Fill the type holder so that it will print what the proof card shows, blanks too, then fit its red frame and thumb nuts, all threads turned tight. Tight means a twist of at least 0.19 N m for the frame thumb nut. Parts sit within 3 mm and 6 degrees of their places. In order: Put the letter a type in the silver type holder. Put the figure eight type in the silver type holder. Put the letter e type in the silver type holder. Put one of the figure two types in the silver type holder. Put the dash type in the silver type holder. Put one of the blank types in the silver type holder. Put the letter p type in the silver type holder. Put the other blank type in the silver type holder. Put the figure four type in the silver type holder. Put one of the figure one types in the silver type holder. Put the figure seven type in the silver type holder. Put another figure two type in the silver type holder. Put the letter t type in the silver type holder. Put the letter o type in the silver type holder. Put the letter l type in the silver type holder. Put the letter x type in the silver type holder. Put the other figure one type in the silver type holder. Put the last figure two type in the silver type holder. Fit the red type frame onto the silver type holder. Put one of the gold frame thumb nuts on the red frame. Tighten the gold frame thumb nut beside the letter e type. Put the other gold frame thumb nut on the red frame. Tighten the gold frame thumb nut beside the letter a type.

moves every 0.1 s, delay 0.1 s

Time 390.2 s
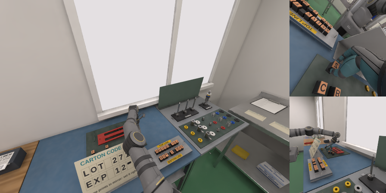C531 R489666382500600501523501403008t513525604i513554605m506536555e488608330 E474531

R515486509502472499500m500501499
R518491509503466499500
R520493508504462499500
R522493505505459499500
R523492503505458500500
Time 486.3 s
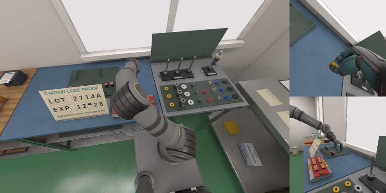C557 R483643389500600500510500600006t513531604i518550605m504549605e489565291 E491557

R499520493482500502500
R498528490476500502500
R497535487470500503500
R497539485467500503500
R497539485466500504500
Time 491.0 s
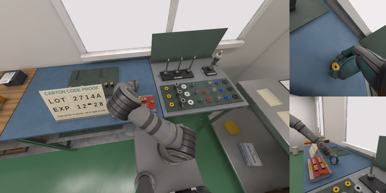C557 R480673379500600500510500599025t513520604i518558605m504556605e483575294 E491557

R501500501t500504500
R501495500t500504499i500498499
R501488500t501511497i500494498m500497499
R501472500t501516495i499490497m500494498
R500458499
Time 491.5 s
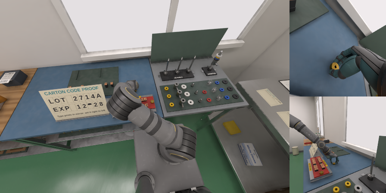C557 R480672379501600500510500599020t513522604i518555605m504555605e483574294 E491557

R495449493500498500500t501515496i499489497m500493498
R488450485500496500500
R477462472499493500500
R468475460499490500500
R459488450499487500500
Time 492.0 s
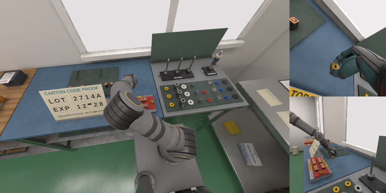C557 R477656376500600500507500600018t513523604i518554605m503554605e485567284 E491557

R454494443500485500500t501513496i500492497m500495498
R451499440500484500500t501512497m500496498
R451501439500484501500i500493498e503500455
R454504442500485501500e502503459
R458506447500487501500t501514496i499491497e502505465
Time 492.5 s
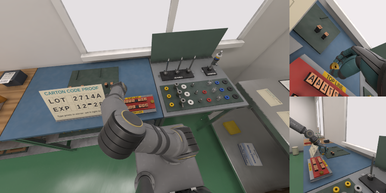C557 R460653355500600500488500599019t513522604i518554605m503554605e486563267 E491557

R467506458499489500500m501495498e501505474
R476506470499492500500e501504483
R486504483e500503491
Rt501515496
Ri500490497
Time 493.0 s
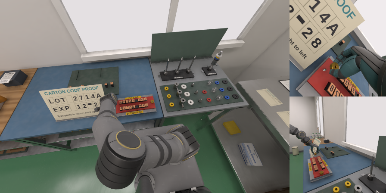C557 R447655340500600500475500597019t513523604i518554605m504554605e487565257 E491557

Rt501516495m500494498
hold
hold
R501507500
R501514500t501515496
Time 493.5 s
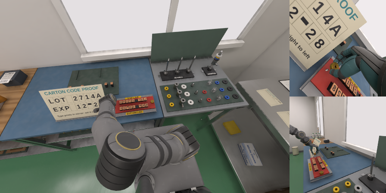C557 R446655339500600500474500597018t513523604i518554605m504554605e487565256 E491557

R501519501
R501518501
R501514501
R501510501t502514496i499491497m500495498
R501508501
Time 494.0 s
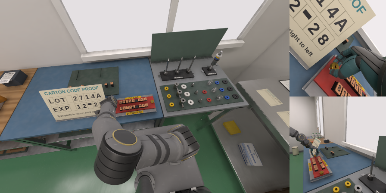C557 R446661339500600500474500597019t512523604i518554605m504554605e485567258 E491557

R501507501
R501506501
hold
hold
hold
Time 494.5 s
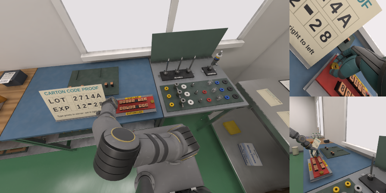C557 R446664339500600500474500597019t513523604i518554605m504554605e484568260 E491557

hold
R502500501500512500500t501507498i500496499m500497499
R502500501500526500500t499500500i500499500m500499500
R501500501500544500500t500501500
R500500501500555500500i500499500
R501499500501555500500
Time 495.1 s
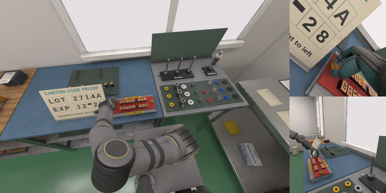C557 R447665339500600499494501600021t513521605i518554605m503554605e479577252 E491557

R501500500501547500500
R502500500501532499500
hold
Rt500503499
Rt500504499i499498499
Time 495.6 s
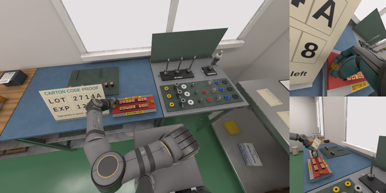C557 R447665339500600500549500587021t513521605i518555606m503554605e473596249 E491557

hold
Rt500504499i499497499m500499499
Rt499505499
R501499501i500497499
R501495501t500505499i500498499m500498499
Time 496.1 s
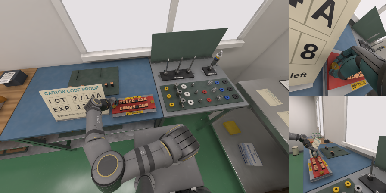C557 R447665339500600500550500587020t513521604i517555605m503554605e473596249 E491557

R501491501t501509498i500495499m500497499
R501485501t502514497i500492498m500495499
R501481500t502517495i500490497m500494498
R501476500t502515496
R502473502t501512497i499492498
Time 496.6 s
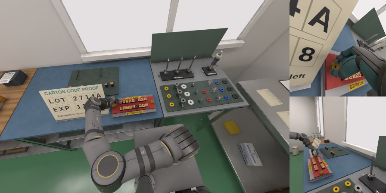C557 R447661339500600500550500587018t513523604i518554605m503553605e474595249 E491557

R508479509500497501500t501510498i499493499m501496499
R515489519500494501500t501509498i499494499m501497499
R528498534501490501500t501507498i500495498
R538503547501486501500t500505499i500497499m500498500e499481525
R548507559501483501500t500504499e499475539
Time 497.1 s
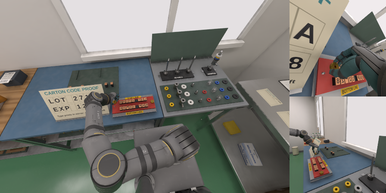C557 R450655343499600500546500589019t513522604i518554606m504553605e475589250 E491557

R552511565500482501500i499498499
R554517570500482501500t500504499m500498499
R552522571501483500500t500503500m500499499
R549524568501485499500i500498500
R543523562501487499500t501507499i500496499m500498499
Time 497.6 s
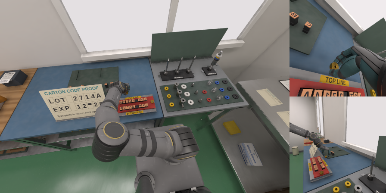C557 R468660367499600499525501597020t513522604i517555605m503554606e476579271 E491557

R534519550501490499500t501508498i500495499m500497499
R524516537501492500500t501507498i500496499
R514516522t500505499i500497500m500498500
R507518511t500504499
R503517504i500497499
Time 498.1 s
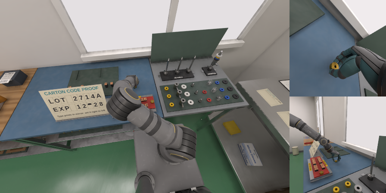C557 R481668385500600500511500599020t513522605i518555605m503553605e484575295 E491557

R501514501t500503499
R501509500i500498499
Rm501499499
Rt500505499
R501501500t500507499i500496499m500498499
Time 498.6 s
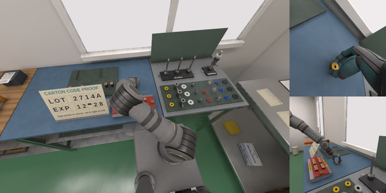C557 R482673386500600500510500599020t513521604i518555605m503553606e484576299 E491557

Rt500510498i499494499m500497499
Rt500511497i499493498m500496498
Rt500510498
Rt500508498i500495499m500497499
Rt500506499i500497499m500498500
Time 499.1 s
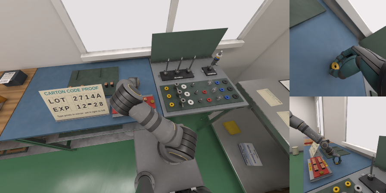C557 R482673386500600500510500599019t513522604i517554605m503553605e484576299 E491557

Rt500502500i500499500m500499500
Rt500499500i500501500m500501500
Rt500499500
Rt500498500i500502500m500502500
Rt500497500i500502500m500503500
Rt500496500i500504500m500504500
Rt500495500i500504500
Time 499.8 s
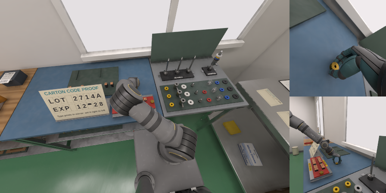C557 R482673386500600500510500599023t513520604i518557605m503555605e484576299 E491557

hold
Rt500496500i499502500
Rt500496500i499504500m500503500
R500500500499500497500i500504500m500504500
R500500500499500493500
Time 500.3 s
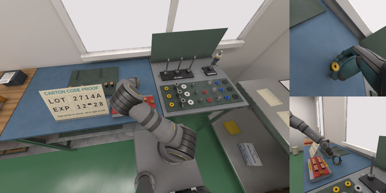C557 R482673386500600500510500599032t513515604i517561605m503559605e484576299 E491557

R498499500498500486500t500499500
R497499500498500480500t500501500
R495499500498500477500t500503500
R495499500498500476500
R496500500498500480500i501501500
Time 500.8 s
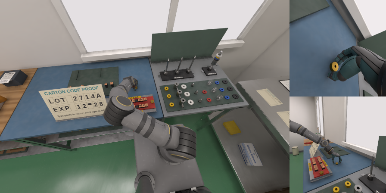C557 R481673386517599498510500599036t513514604i517563605m503562605e476587292 E491557

R498500500499500485500i501500500
hold
hold
Ri500499500
hold
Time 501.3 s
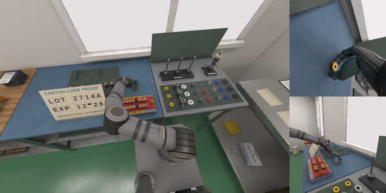C557 R481673386535593497510500599034t513516604i518564605m503562605e472598289 E491557

Ri500498500
hold
Rt500502500i500497500m500499500
R501501501502500500500t500503500i500498500
R501501501504500500500t500507499i500496499m500497499
Rt501511498i500493499m500496499
R501501501503500500500t501511498i500493499m500495499
Rt501509498i500494499m500496499
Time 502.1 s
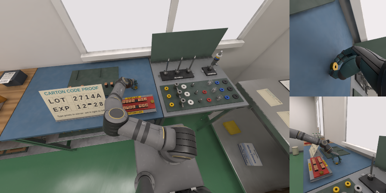C557 R481673386536593499510497599025t513522604i518559605m503560605e471599288 E491557

Rt500506499
Rm501496500
Rt500506499i499495500
Rt500507498i499495499
Rt500508498i499494499m500496499
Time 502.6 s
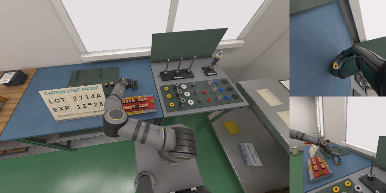C557 R481673386536593501510495599020t513525604i518557605m503558605e471599287 E491557

R501501500
Rt500510498i500494499m500495499
hold
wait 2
Re502494504
Re505485509
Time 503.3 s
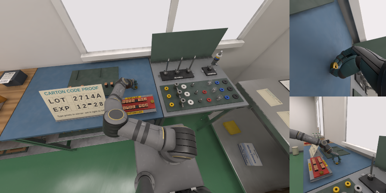C557 R481673386536593501510495599019t513525604i518556605m503557606e471599287 E491557

Re509475513
Re511473516
Re513473518
Re514475518
Re516475519
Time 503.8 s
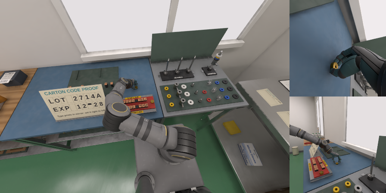C557 R481673386536593501510495599019t513525604i518556605m503557606e474592291 E491557

Re517477520
Re518479520
R501498501
R501494501
R502487503500502503500
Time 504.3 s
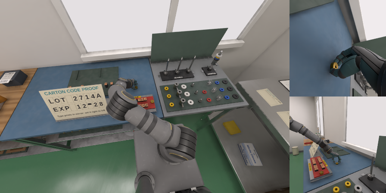C557 R481673386536593501510495599019t513525604i518556605m503557606e480583298 E491557

R504481506501506507500
R507481512503511514500
R510486517504515520500t501508498i500495499
R513491521507519525500t501506498i500496499m500496498
R514495523509522528500
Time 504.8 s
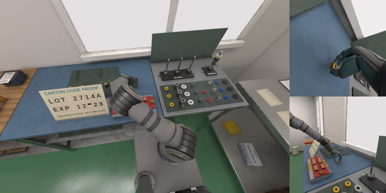C557 R482668388525597500519495598019t513525604i518556605m503557606e484578300 E491557

R515496524512524530500
R515497524514524530500
R515498524516524529500
R514500524518524528500
R514501523520524526500t500509498i499495499
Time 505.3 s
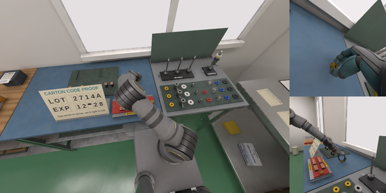C557 R486666398489599513550494587020t514524604i518556605m503556605e487577304 E491557

R513501523522525525500t501510498
R513502522524525523500t501511497i499494498m501496499
R512503523525525522500i500493498m501495499
R511504523527524520500t500511497m501494499
R511504523528524518500m500494498
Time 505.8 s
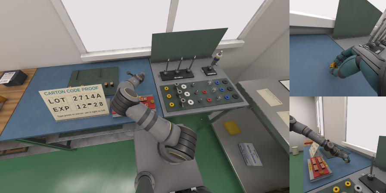C557 R490667407469583547577493563019t514525604i518556605m503557605e480588302 E491557

R509504522528523515500m500494498
R507504520527521513500e495596481
R504505516523517510500e505583486
R503506511518513507500
R502505506
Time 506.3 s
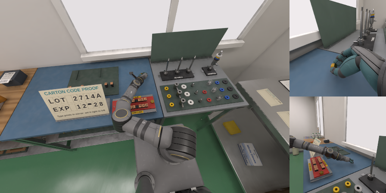C557 R494667417474554580593493535014t514528604i518553604m503555605e474620296 E491557

R502504503506504502500t500507498
Rt500505499i500498500
hold
hold
hold
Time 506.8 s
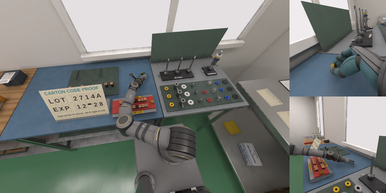C557 R494669419478545586596493528015t514527604i518553605m503555605e477631294 E491557

R502502500
R501504500t500505499i500499500m500495499
R501506500t500504499
R501506500t500503499m500497499
Rt500501500i500499500m500499499
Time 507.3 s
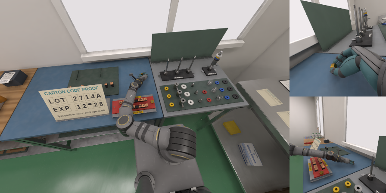C557 R494670419478545586596493528015t514527604i518553605m503555606e477631294 E491557

Rt500499500i500501500m500501500
Rm500502500
Rt499498500i500502500m500503500
Rt500497500i500503500m500504500
R501500501t500496500i500504500m500504500
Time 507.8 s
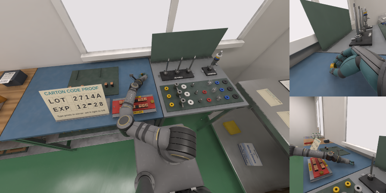C557 R495671419478545587596493528018t514525604i518555605m503556606e478632294 E491557

Ri500503500
Ri500501500
hold
Rt500498500i500501500m500501500
Rt499494500i500505500m500504500
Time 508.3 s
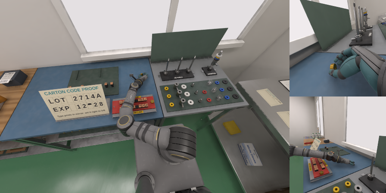C557 R495671419478545586596493528025t514521604i518558605m503560606e478632295 E491557

R501499500t499494500
Ri499505500
hold
Rm501500499
Rt500499500
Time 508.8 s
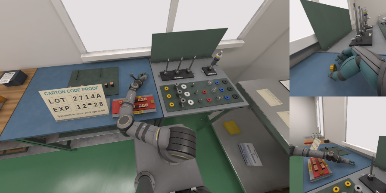C557 R495671419478545586596493528036t513515604i517564605m503564605e478632295 E491557

R501498500
R501496500
R501490500
R501484501
R500479501497499499500
R500478501493497498500
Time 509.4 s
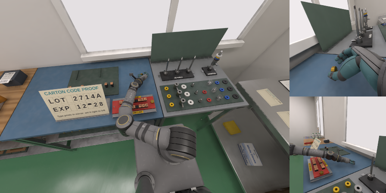C557 R495668419478545586596493528037t513515604i517564605m504564605e477630294 E491557

R499482501487493496500
R499489502482489494500
R497495502478486492500
R497497503476483491500
R495498503475481489500
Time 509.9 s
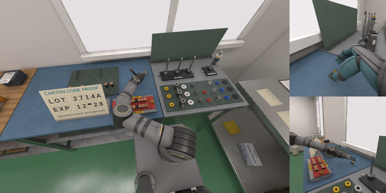C557 R494664419473563573592493539037t513515604i517564605m504564605e475612299 E491557

R494497504475479488500
R494497504476478486500
R494496504477477485500
R494496504478475483500
R494497504479474482500
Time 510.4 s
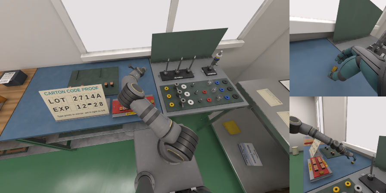C557 R491664419471586541576495564037t513515604i517564605m504564605e486590311 E491557

R494497504480472480500
R494498504481472479500
R494498503484472479500
R494499502487474480500
R495500501490478484500
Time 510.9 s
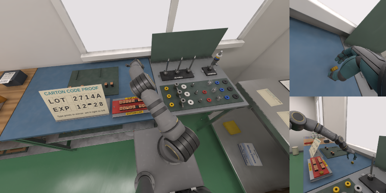C557 R489664419487599509548498588037t513515604i517564605m504564605e498585320 E491557

R496500501493484488500
R498500501496490492500
hold
hold
hold
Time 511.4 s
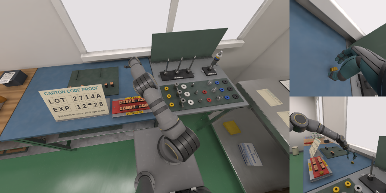C557 R488664419500600500531500595037t513515604i517564605m504564605e500588323 E491557

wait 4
R500499499
hold
hold
hold
R499507501
R498513501
R499517501
R500516499
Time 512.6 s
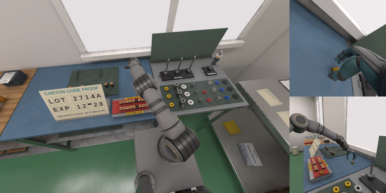C557 R487666419500600500531500595037t513515604i517564605m504564605e500589323 E491557

R502511496
R504506493
R505503491
R505500491
R505499492
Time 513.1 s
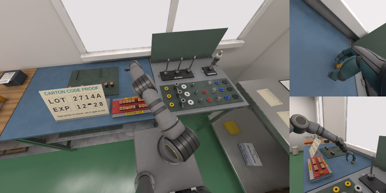C557 R488670417500600500531500595037t513515604i517564605m504564605e499590323 E491557

R506499494
R514497499
R521496504
R521496505
hold
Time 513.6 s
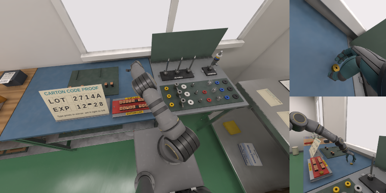C557 R492669416500600500531500595037t513515604i517564605m504564605e499586322 E491557

hold
hold
hold
R501502501t500501500i500499500m500499500
R501506502500500501500t500505500i500497500
R501510502t500501500i500499500
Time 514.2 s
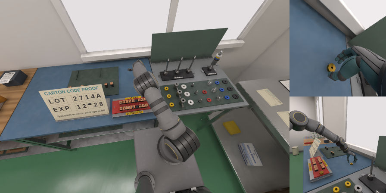C557 R494669417500600500531500595036t513515604i517564605m504564605e501586322 E491557

R501512502t500504500i500497500m500499500
R501511501t500501500
R501508500t500504500i500495500m500493500
Rt500504500i500495500m500496500
Ri500495500m500496500
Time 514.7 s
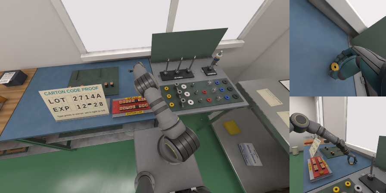C557 R495673418499600500531500595028t513519604i517559605m504560605e501588324 E491557

Rt500504500i500495500m500496500
Rt500504500
Rt500501500i500499500m500501500
Rt500506498i500495498m500500499
Rt501513496i500492497m500498499
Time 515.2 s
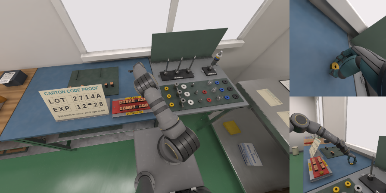C557 R495673417499600500531500595022t513522605i517556606m504557605e501589324 E491557

R500494500t501516496i500490497m500496499
R500486499t501514496
R496467493500499500500t501514496i499489497m500495499
R491452484500497500500
R482450469500494500500
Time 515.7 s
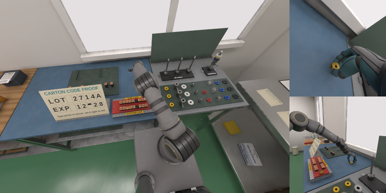C557 R494668416500600500530500595018t513525604i518554605m503556605e501586323 E491557

R474459455500491500500m500495498
R467472443500488500500
R462480436499486500500
R459485431499485500500
R458487429499485500500
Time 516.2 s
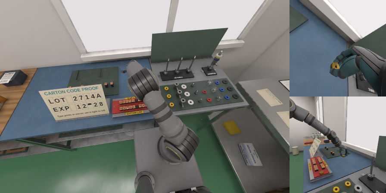C557 R483655399499600501517500598018t513524604i517554605m503556605e498569309 E491557

R458490427499485499500
R458492427499485500500
R458495427500485500500
R458497428500485500500
R457499428500485500500
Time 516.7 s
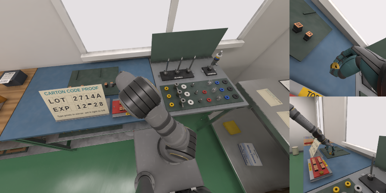C557 R466651371500600500497500600018t513524604i517554605m503556605e496558289 E491557

R458502428499485500500
R461506432499486500500
R465509439499487500500
R472510452499490500500
R480510466500493500500
